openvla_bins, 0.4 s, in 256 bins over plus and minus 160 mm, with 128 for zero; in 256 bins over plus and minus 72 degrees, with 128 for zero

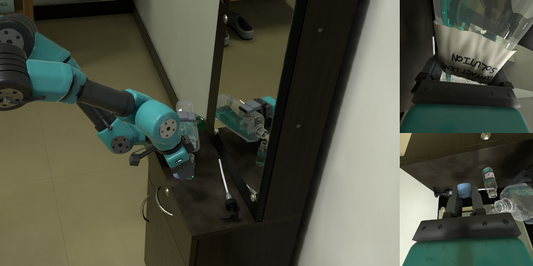R -42 93 1715, 30 64 71, -35 -62 70, 22. L -27 -2 1834, 99 2 10, 7 -87 -49, 84. Camera 1254, 8 -77 -63

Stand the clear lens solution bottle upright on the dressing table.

128 128 128 128 128 128 44 130 113 121 100 127 125 213
